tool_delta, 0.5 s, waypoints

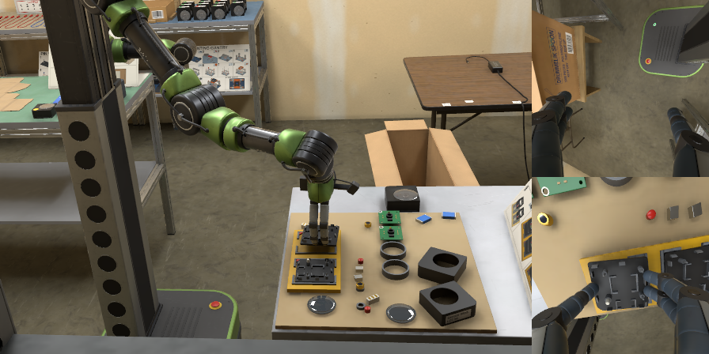R 80 772 1251, 0 100 0, -20 0 -98, 61, tips 0 -38 145, 12 39 147, -12 40 147. L -291 780 2018, 33 94 -4, -94 34 11, 126, tips 0 75 145, 12 -74 147, -12 -74 147. Base. Camera 1762, -3 45 89, 100 6 0

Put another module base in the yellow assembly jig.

R495498505500500489485t500523495i500481497m500481497 L500500500 B500500500
